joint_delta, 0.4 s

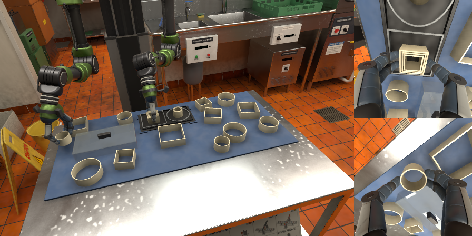R joints 11 0 112 -13 -74 -162, 507 -327 69, 0 0 -100, -87 50 -1, 45, tips 0 -31 145, 12 31 146, -12 31 146. L joints -31 -5 114 -19 -75 -150, 442 45 47, -1 -1 -100, 100 0 -1, 52, tips 0 35 145, 12 -34 147, -12 -34 147. Torso joints 720. Base. Camera 1277 -9 626, -79 16 -59, 24 97 -6

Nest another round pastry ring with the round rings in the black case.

R392492558437424582485t500505499i500496499m500496500 L523498581495419489522t500511500i500489500m500489500 B500500500
